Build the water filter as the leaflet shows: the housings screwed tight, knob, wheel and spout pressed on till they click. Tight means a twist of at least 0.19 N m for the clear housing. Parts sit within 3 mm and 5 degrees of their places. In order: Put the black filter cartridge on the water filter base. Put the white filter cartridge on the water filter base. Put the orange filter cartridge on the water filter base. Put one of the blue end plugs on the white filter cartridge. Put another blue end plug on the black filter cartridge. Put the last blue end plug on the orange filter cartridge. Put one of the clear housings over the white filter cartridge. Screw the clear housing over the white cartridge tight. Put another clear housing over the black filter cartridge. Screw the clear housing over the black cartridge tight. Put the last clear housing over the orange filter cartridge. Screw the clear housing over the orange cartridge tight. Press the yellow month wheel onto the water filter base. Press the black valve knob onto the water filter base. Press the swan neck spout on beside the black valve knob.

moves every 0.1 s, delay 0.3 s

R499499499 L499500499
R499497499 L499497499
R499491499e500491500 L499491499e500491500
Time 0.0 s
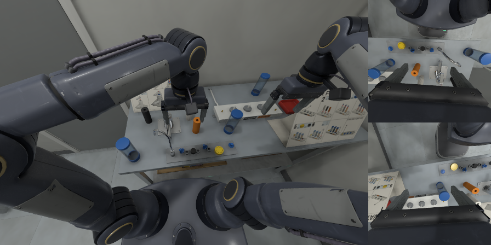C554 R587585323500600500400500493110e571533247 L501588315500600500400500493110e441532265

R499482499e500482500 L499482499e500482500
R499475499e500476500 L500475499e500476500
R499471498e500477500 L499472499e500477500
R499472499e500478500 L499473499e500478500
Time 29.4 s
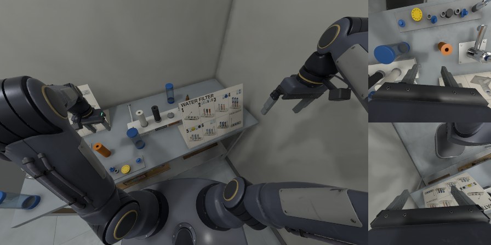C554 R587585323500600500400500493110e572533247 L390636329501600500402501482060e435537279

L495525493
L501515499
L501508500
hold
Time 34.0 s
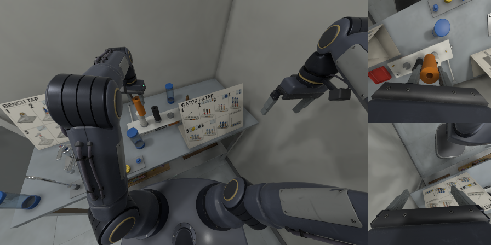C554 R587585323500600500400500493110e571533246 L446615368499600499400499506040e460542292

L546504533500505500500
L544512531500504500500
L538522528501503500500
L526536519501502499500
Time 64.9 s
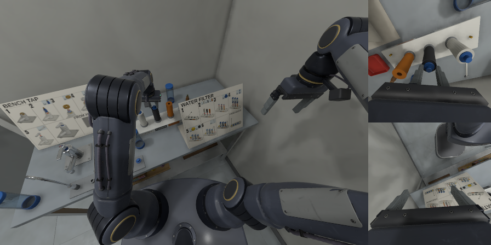C554 R587585323500600500400500493110e571533246 L455636379499598519400499499031e463547298

L498514444496503500500
L497516443496503501500
L497516443495504501500e494487473
L496516443495504500500e492488474
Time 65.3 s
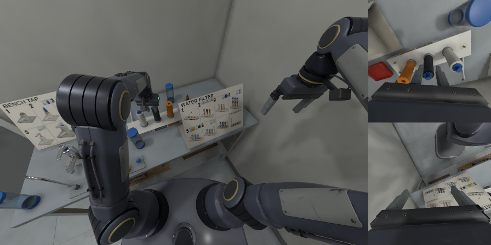C554 R587585323500600500400500493110e571533247 L454637364499599516400499503031e460540287

L493516444495504500500
L490516444496503500503
L486516446496504500500
L480516447495504500500
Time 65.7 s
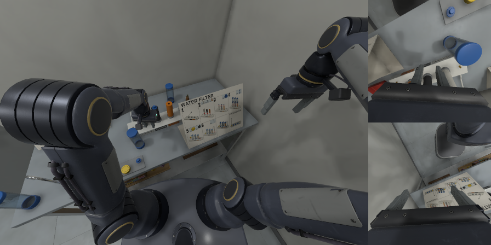C554 R587585323500600500400500493110e571533247 L452645339499600509400498509031e456535276

L472515453495504500500
L467517457496503500500
L469525466497503500500
L478532476497502500500
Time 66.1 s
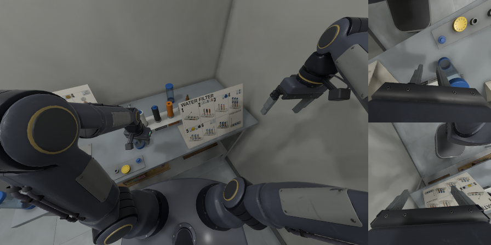C554 R587585323500600500400500493110e571533247 L445650321500600504401499514034e448532268

L488530487
L495523495
L499514499
L500507500
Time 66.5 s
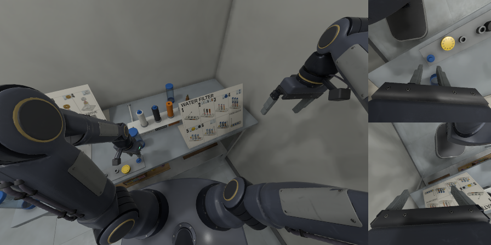C554 R587585323500600500400500493110e572533247 L435662310500600500401500516034e443534274

hold
hold
L500500499
hold
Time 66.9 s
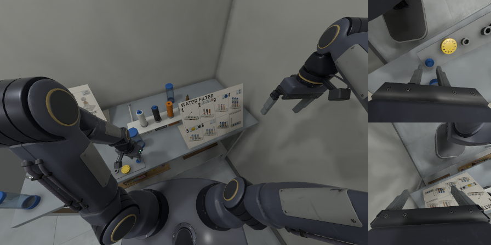C554 R587585323500600500400500493110e572533247 L435666310500600500401500516034e443536280

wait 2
L500510499
L500521499
L499523499
L499518500500500500466
L500509499
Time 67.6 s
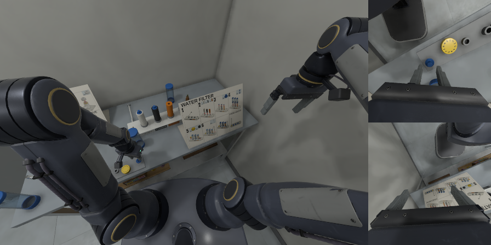C554 R587585323500600500400500493110e571533247 L435669310500600500401500516034e443538285

L500503499
hold
hold
L500500499
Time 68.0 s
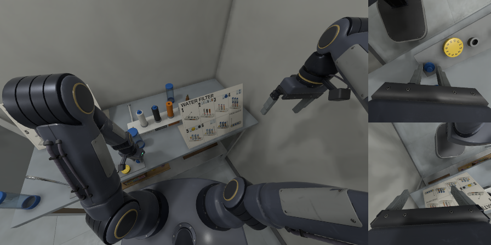C554 R587585323500600500400500493110e572533247 L435675310500600499401500517034e442541291

hold
hold
L500486500
L502471501
L509458508500499500500e514480456
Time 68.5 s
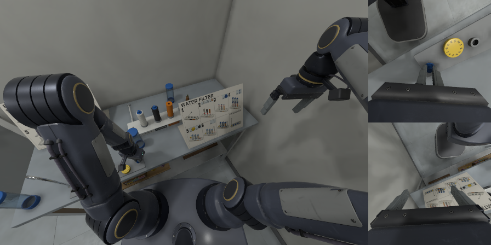C554 R587585323500600500400500493110e572533247 L435675310500600500401500516013e442541291

L516455516500497500500e516484459
L524460526500495500500e519490473
L530469532500494500500e522497491
L534476537500493500500
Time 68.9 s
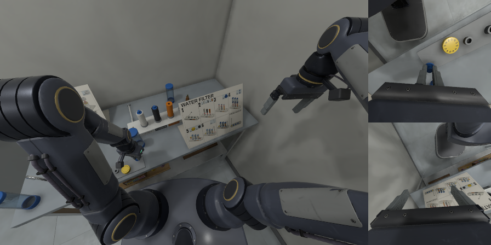C554 R587585323500600500400500493110e572533247 L439661314500600500401500515013e446534276

L535479539500493500500
L535480541500493500500
L533481542500493500500
L529481544501493499500
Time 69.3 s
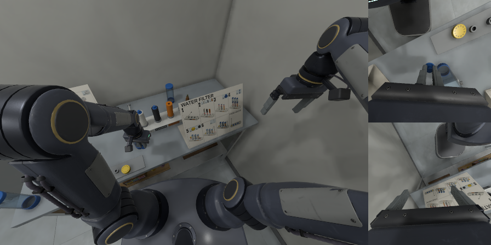C554 R587585323500600500400500493110e571533247 L450651326500600500400500507013e456534275

L526481545501493499500
L523481547500493500500
L520481548500493500500
L517480550501493500500e517522530
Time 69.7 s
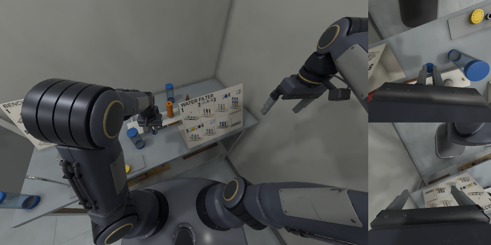C554 R587585323500600500400500493110e571533247 L464642346500600500400500495013e465538282

L513481550501493500500e514524531
L511481551501493500500e510528535
L510482552501493499500e504531538
L510485550501494499500
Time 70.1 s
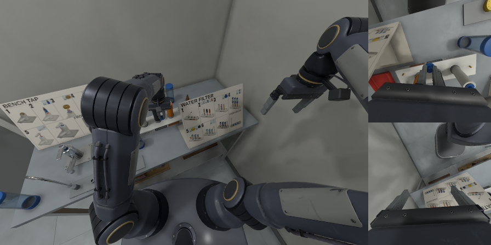C554 R587585323500600500400500493110e571533247 L471635364499600499401499487013e472547294

L509490545501494500500
L506501529
L502511512
L500511502501500499500
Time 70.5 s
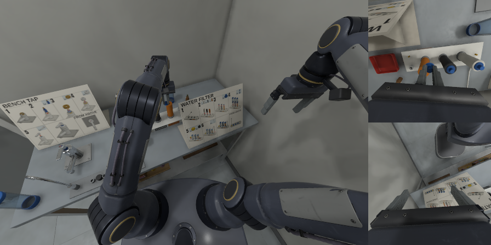C554 R587585323500600500400500493110e571533246 L476628387499600499403499476013e473561309

L499507499
hold
L499501499
hold
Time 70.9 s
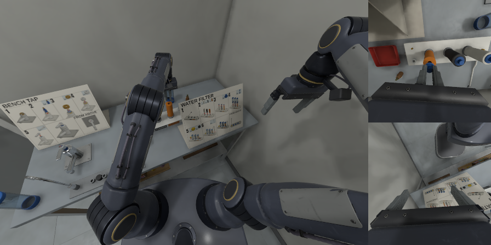C554 R587585323500600500400500493110e571533246 L477632390500600499403500475013e473564312

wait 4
L499503499
L499507499
L499509498
L499507498499501499500
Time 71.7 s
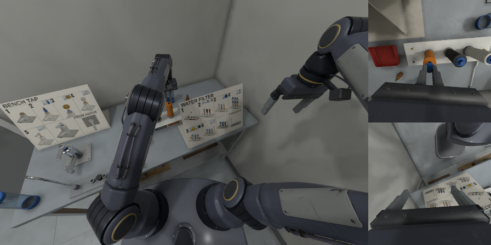C554 R587585323500600500400500493110e571533246 L477633390500600500403500475013e473564312

L499505499499508499500
L499504499500515500500
L499503499501519500500
L499503499500519500500
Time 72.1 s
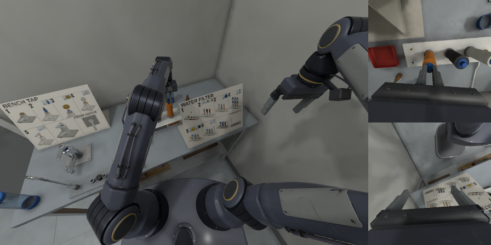C554 R587585323500600500400500493110e571533246 L477637390501600498402500479013e473565313

L499502499500520500500
L499503499500518500500
L499502499500512500500
hold
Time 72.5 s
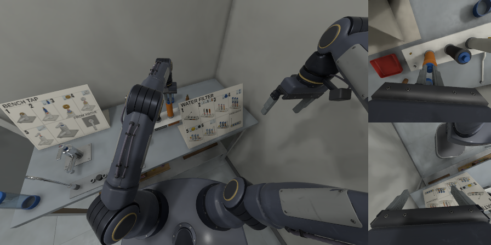C554 R587585323500600500400500493110e571533246 L477638390500600499400500502013e472565314

hold
L499505499
L499509499
L499513498
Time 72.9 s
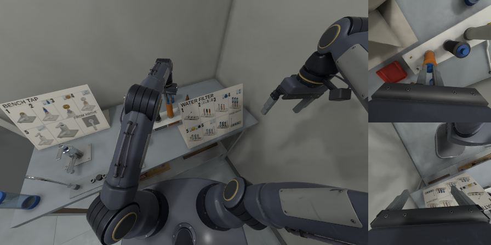C554 R587585323500600500400500493110e571533247 L477638390500600499401500517013e471565314

L499514498
L499515498
L499518498
hold
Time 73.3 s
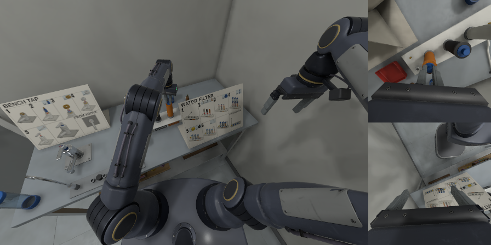C554 R587585323500600500400500493110e571533247 L477639391500600500401500517013e471565314

L499517498
L499511498
L499506498
L499502498e504503501
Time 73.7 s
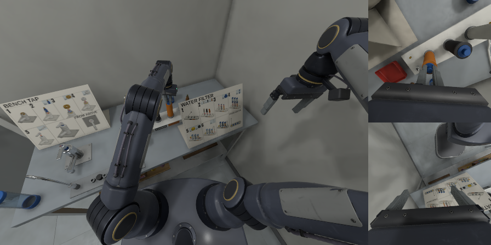C554 R587585323500600500400500493110e571533247 L477640391500600500401500517013e471565315

L499499498
L499498498
hold
hold
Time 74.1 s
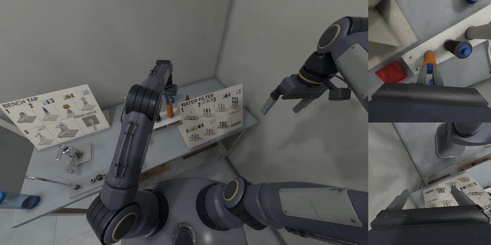C554 R587585323500600500400500493110e571533247 L477639390500600499401500517013e472565314

hold
L499498498500500500518
hold
hold
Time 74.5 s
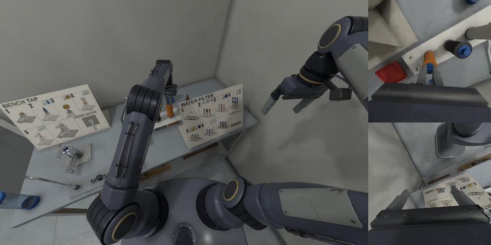C554 R587585323500600500400500493110e571533246 L477639390500600499401500517013e472565314

hold
hold
hold
hold
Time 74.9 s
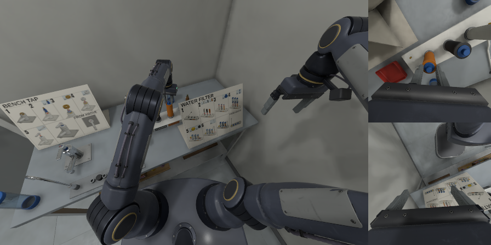C554 R587585323500600500400500493110e571533246 L477639390500600499401500517031e472565313

hold
L498485498
L494471495500498500503
L482466485500495500500
L469472474500492500505
L459480466500489500500
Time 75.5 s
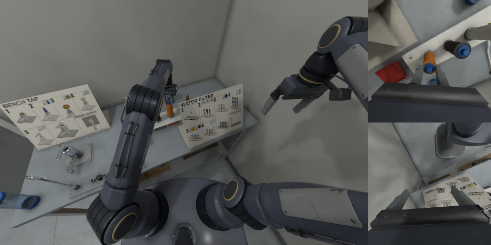C554 R587585323500600500400500493110e571533246 L476636390500600499401500516031e471563312

L455488463500488500503
L454494462500487500500e485473472
L454495462500487500500
L455494463500487500500
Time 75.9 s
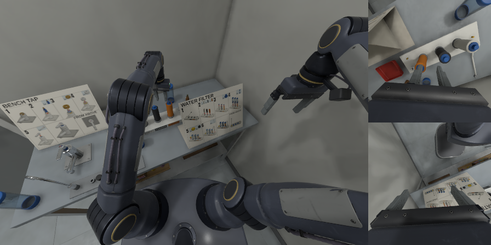C554 R587585323500600500400500493110e571533247 L461625378500600499400500502039e465550301

L454494462500488501505
L455494462499488501500
L454495462499487500503
L455494463500487500500e482488476
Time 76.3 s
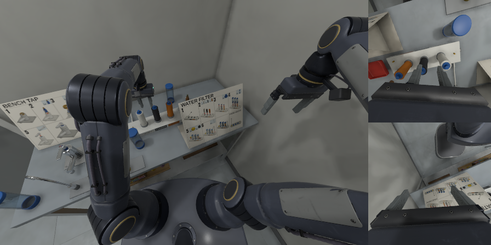C554 R587585323500600500400500493110e571533247 L445624365500600500401500486044e457541290

L455494463500488500503
L456494463500488501500
L456495463500488500503
L455494462500487500500
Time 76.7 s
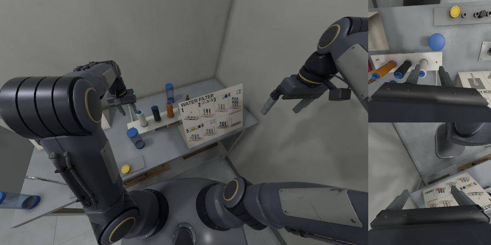C554 R587585323500600500400500493110e572533247 L427621350500600500405500468050e449535279

L454494462499487500503
L454494462499487501500e481497478
L455495462500488501500e482498478
L455494462500488501500e480499477
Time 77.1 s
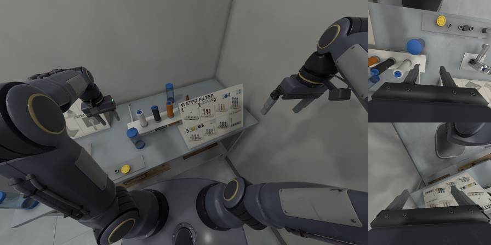C554 R587585323500600500400500493110e572533247 L408619335501600500412500452056e439532268

L455494463500487500505e480501479
L454495462500487500500
L455497463500487500503
L455498462500487501500
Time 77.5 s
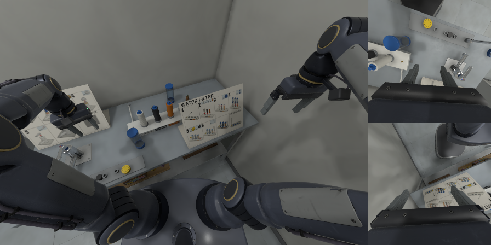C554 R587585323500600500400500493110e572533247 L390617320500600500422500437061e431532259

L455499462499487501503
L455501462500488500500
L456503463500488500503
L455505463500487501500
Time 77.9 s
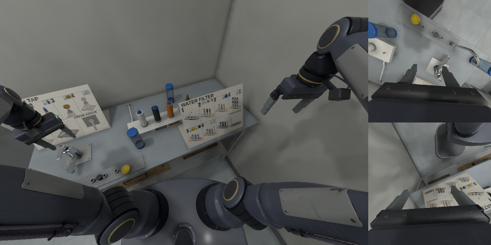C554 R587585323500600500400500493110e572533247 L371616305500600500435500424067e425533254

L455506463500487501500
L455508463500487500500
L455509462500487500505
L455510462500487500500
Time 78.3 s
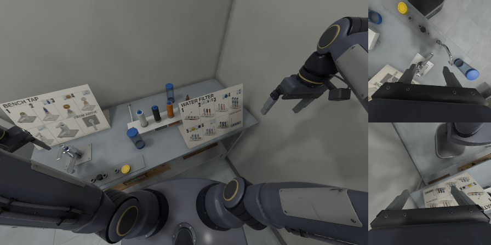C554 R587585323500600500400500493110e572533247 L353618290500600500449500414070e422536266

L456511462500487501503
L456511462500487501500
L457513462500488501500
L463521467500489501500
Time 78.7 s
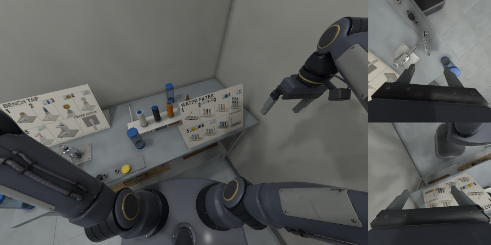C554 R587585323500600500400500493110e572533247 L335622276501600500465501406078e408545276

L473530475500491501500
L485530486e480522504
L495523494
L501513499
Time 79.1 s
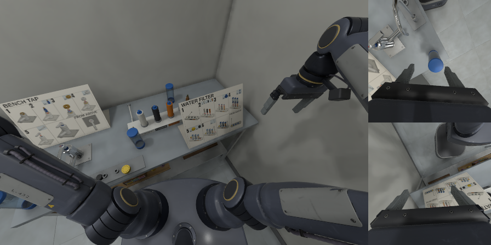C554 R587585323500600500400500493110e572533247 L319629262500600500481500402078e393558277

L502506499
L501503499
hold
hold
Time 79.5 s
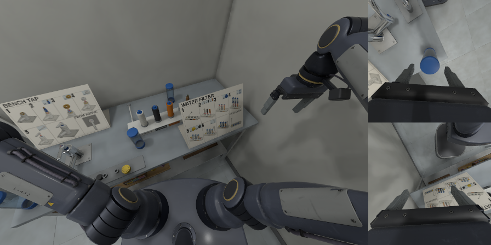C554 R587585323500600500400500493110e572533247 L316638260500600500483500401078e390561279

hold
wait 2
L502499499
L503499500
hold
